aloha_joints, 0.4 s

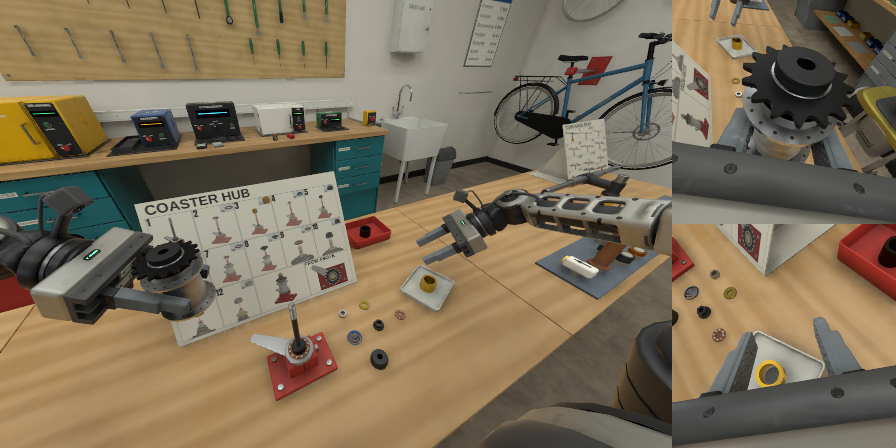R joints 72 93 -93 86 -33 59 -92, 402 -439 102, 40 66 -64, 86 -52 0, 57. L joints 74 46 -73 97 -36 70 -74, 390 43 235, -37 -85 -37, -92 40 0, 48. Torso joints 433. Base. Camera 119 -40 475, 74 -38 -56, -45 -89 0
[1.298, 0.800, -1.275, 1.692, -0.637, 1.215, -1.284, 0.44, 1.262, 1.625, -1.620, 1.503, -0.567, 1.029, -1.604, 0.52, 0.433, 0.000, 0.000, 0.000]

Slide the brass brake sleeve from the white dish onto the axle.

[1.299, 0.802, -1.274, 1.693, -0.635, 1.215, -1.283, 0.35, 1.194, 1.607, -1.672, 1.419, -0.508, 1.173, -1.867, 0.52, 0.433, 0.000, 0.000, 0.000]
